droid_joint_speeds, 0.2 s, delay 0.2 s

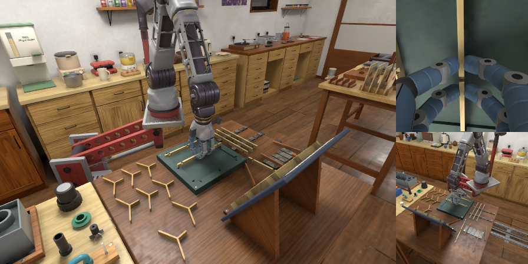R joints 70 29 121 -1 37 -12, 441 -404 845, -5 12 -99, 53 -84 -13, 1, tips 19 -8 146, 18 8 146, -18 8 146, -18 -9 146. Torso joints 368. Base. Camera 356 -1079 1335, 10 86 -50, 99 -13 -2

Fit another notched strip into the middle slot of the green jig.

[-0.01, 0.02, -0.01, -0.01, 0.00, -0.03, 1.00, 0.000, 0.000, 0.000, 0.000, 0.000, 0.000, 0.000, 0.000, 0.000, 0.000, 0.000, 0.000, 0.000, 0.000, 0.000, 0.00]
